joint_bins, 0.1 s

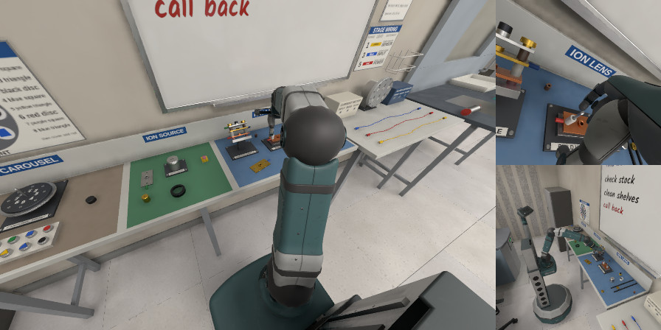R joints 30 16 92 34 2, 584 -281 128, 3 1 -100, 86 -52 2, 41, tips 16 8 118, 16 85 118, 6 43 74. Torso joints 460. Base. Head -27 44. Camera 13 136 566, 64 -33 -69, -46 -89 0

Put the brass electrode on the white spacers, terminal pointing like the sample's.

126 119 145 119 127 105 128 127 125 127 131 127 129 128 128 128 128 128 128 128 128
